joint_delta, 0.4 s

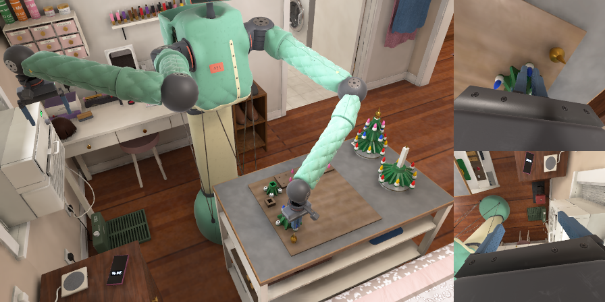R joints 103 10 68 119 69 101 48, 287 -752 1394, 0 0 -100, 0 -100 0, 110. L joints 78 17 -107 83 79 -69 69, 790 -51 844, 1 0 -100, 0 -100 0, 11. Torso joints 818. Base. Camera 1425 -606 1977, -70 31 -65, 47 88 -9

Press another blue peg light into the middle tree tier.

R501500498499498501500500 L503501499503506498499512 T498 B500500500
